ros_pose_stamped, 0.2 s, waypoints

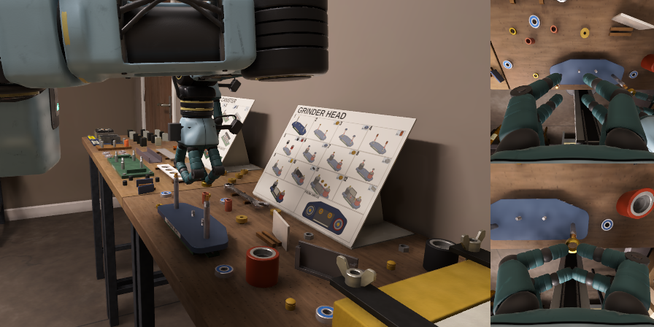R 355 -12 134, 0 0 -100, 0 -100 0, 8, tips 19 -12 109, 19 13 109, -19 6 107, -19 -6 107. L 424 137 209, 0 0 -100, 0 -100 0, 30, tips 19 23 131, 19 -23 132, -19 -23 132, -19 23 132. Base. Camera 110 -666 334, 46 86 -21, 89 -46 3
right_pose: {position: {x: 0.3550, y: -0.0115, z: 0.1342}, orientation: {x: 1.000, y: 0.002, z: 0.002, w: 0.001}}
right_gripper: {position: 0.0084}
right_thumb: {thumb_x: 0.0186, thumb_y: -0.0116, thumb_z: 0.1092}
right_index: {index_x: 0.0186, index_y: 0.0130, index_z: 0.1093}
right_middle: {middle_x: -0.0186, middle_y: 0.0059, middle_z: 0.1073}
right_ring: {ring_x: -0.0186, ring_y: -0.0060, ring_z: 0.1073}
left_pose: {position: {x: 0.4236, y: 0.1372, z: 0.2094}, orientation: {x: 1.000, y: 0.001, z: 0.000, w: 0.002}}
left_gripper: {position: 0.0297}
left_thumb: {thumb_x: 0.0186, thumb_y: 0.0228, thumb_z: 0.1315}
left_index: {index_x: 0.0186, index_y: -0.0231, index_z: 0.1315}
left_middle: {middle_x: -0.0186, middle_y: -0.0231, middle_z: 0.1315}
left_ring: {ring_x: -0.0186, ring_y: 0.0231, ring_z: 0.1315}
base: {forward: 0.0000, left: 0.0000, turn_left: 0.000}

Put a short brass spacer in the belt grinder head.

right_pose: {position: {x: 0.3546, y: -0.0127, z: 0.1202}, orientation: {x: 1.000, y: 0.002, z: 0.002, w: 0.001}}
right_gripper: {position: 0.0000}
right_thumb: {thumb_x: 0.0186, thumb_y: -0.0067, thumb_z: 0.1062}
right_index: {index_x: 0.0186, index_y: 0.0050, index_z: 0.1042}
right_middle: {middle_x: -0.0186, middle_y: 0.0025, middle_z: 0.1047}
right_ring: {ring_x: -0.0186, ring_y: -0.0026, ring_z: 0.1047}
left_pose: {position: {x: 0.4236, y: 0.1372, z: 0.2094}, orientation: {x: 1.000, y: 0.001, z: 0.000, w: 0.001}}
left_gripper: {position: 0.0291}
left_index: {index_x: 0.0186, index_y: -0.0230, index_z: 0.1316}
left_middle: {middle_x: -0.0186, middle_y: -0.0230, middle_z: 0.1316}
left_ring: {ring_x: -0.0186, ring_y: 0.0230, ring_z: 0.1316}
